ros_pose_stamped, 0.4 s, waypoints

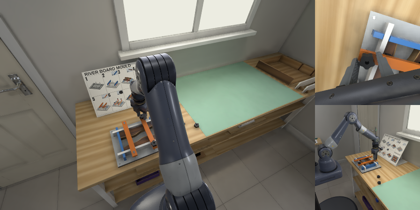R 569 -34 859, 0 -1 -100, -86 -51 1, 39. Base. Camera 15 119 1524, 64 -30 -71, -42 -91 0
pose: {position: {x: 0.5692, y: -0.0339, z: 0.8589}, orientation: {x: 0.869, y: -0.496, z: 0.001, w: 0.004}}
gripper: {position: 0.0390}
base: {forward: 0.0000, left: 0.0000, turn_left: 0.000}

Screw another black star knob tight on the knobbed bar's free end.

pose: {position: {x: 0.5701, y: -0.0337, z: 0.8592}, orientation: {x: 0.869, y: -0.495, z: 0.001, w: 0.004}}
gripper: {position: 0.0019}
base: {forward: 0.0001, left: 0.0000, turn_left: 0.000}
